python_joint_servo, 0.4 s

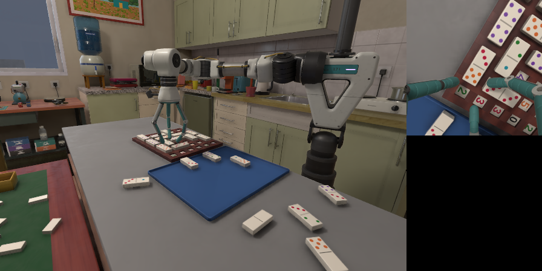R joints 69 86 -59 93 -92 95 20, 458 -513 69, 0 0 -100, -98 22 0, 49, tips 0 -34 199, 25 15 199, -26 15 199. Torso joints 278. Base. Camera 1035 11 330, -80 -52 -30, -55 84 2
arm.servo_j([1.213, 1.495, -1.033, 1.628, -1.606, 1.652, 0.343])
arm.gripper.move(0.049)
arm.move_thumb(0.000, -0.034, 0.199)
arm.move_index(0.025, 0.015, 0.199)
arm.move_middle(-0.026, 0.015, 0.199)
torso.move(0.278)
base.move(0.000, 0.000, 0.000)

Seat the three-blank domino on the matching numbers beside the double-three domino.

arm.servo_j([1.289, 1.315, -1.081, 1.733, -1.651, 1.703, 0.708])
arm.gripper.move(0.048)
arm.move_thumb(0.000, -0.031, 0.199)
arm.move_index(0.026, 0.015, 0.199)
